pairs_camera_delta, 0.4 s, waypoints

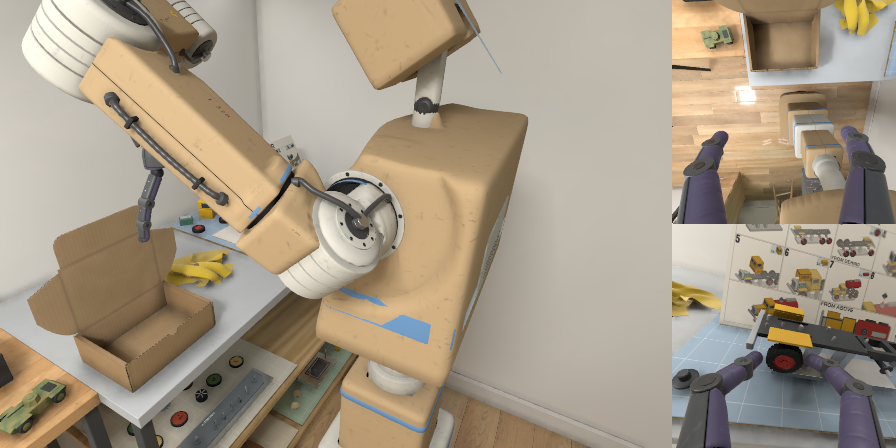R -79 14 1316, -81 4 58, 47 -54 70, 49, tips 0 -33 146, 0 33 147. L -267 -14 688, -3 89 46, 48 -39 78, 126, tips 0 75 146, 0 -74 147. Base. Camera 690, 3 -89 -46

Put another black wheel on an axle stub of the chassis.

R: position x=+30 y=+0 z=-20 grip=+1 thumb thumb_x=+0 thumb_y=+0 thumb_z=+0 | L: position x=+0 y=+0 z=+0 rotation rx=+0.1 ry=+0.0 rz=+0.0 | base forward=+0 left=+0 turn_left=+0.0
